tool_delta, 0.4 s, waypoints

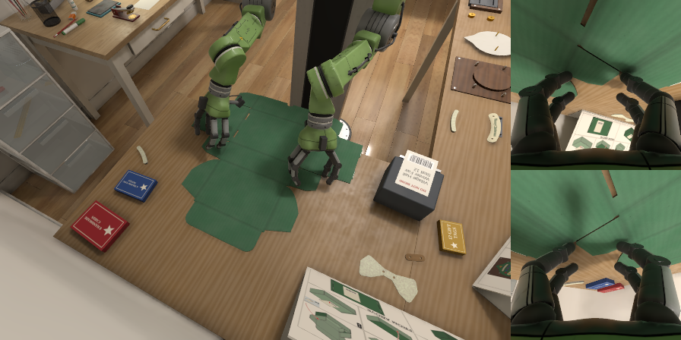R -182 635 510, -35 87 -35, 54 -12 -83, 59, tips 18 -37 147, 18 38 146, -18 38 146, -18 -38 146. L 117 634 360, -7 87 -49, 99 12 8, 69, tips 19 43 146, 18 -42 147, -18 -42 147, -18 42 147. Base. Camera 1463, -5 85 52, 100 6 0

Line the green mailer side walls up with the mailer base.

R492503491499503498503t501497500i500500500m500500500r500499500 L505498488502499503502t501501500i500500500m500500500r500500500 B500500500
